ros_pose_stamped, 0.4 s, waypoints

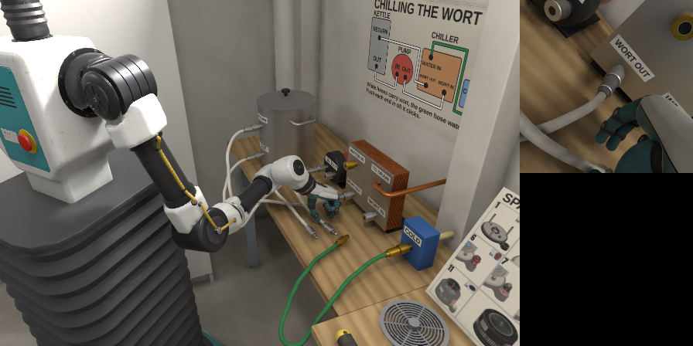R 449 -410 31, -2 -12 -99, 82 -58 5, 28, tips 15 25 124, 24 68 125, 6 68 125, -10 40 66, -21 39 60. Base. Camera -411 -723 726, 73 45 -51, 50 -87 -5
pose: {position: {x: 0.4492, y: -0.4101, z: 0.0311}, orientation: {x: 0.887, y: 0.458, z: -0.037, w: 0.048}}
gripper: {position: 0.0281}
thumb: {thumb_x: 0.0153, thumb_y: 0.0250, thumb_z: 0.1242}
index: {index_x: 0.0238, index_y: 0.0681, index_z: 0.1255}
middle: {middle_x: 0.0064, middle_y: 0.0681, middle_z: 0.1251}
ring: {ring_x: -0.0099, ring_y: 0.0402, ring_z: 0.0660}
little: {little_x: -0.0215, little_y: 0.0391, little_z: 0.0599}
base: {forward: 0.0000, left: 0.0000, turn_left: 0.000}

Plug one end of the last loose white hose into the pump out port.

pose: {position: {x: 0.4371, y: -0.4243, z: 0.0487}, orientation: {x: 0.873, y: 0.485, z: -0.033, w: 0.048}}
gripper: {position: 0.0274}
thumb: {thumb_x: 0.0151, thumb_y: 0.0257, thumb_z: 0.1242}
index: {index_x: 0.0238, index_y: 0.0679, index_z: 0.1256}
middle: {middle_x: 0.0064, middle_y: 0.0675, middle_z: 0.1247}
ring: {ring_x: -0.0098, ring_y: 0.0402, ring_z: 0.0658}
little: {little_x: -0.0211, little_y: 0.0384, little_z: 0.0599}
base: {forward: 0.0000, left: 0.0002, turn_left: 0.000}
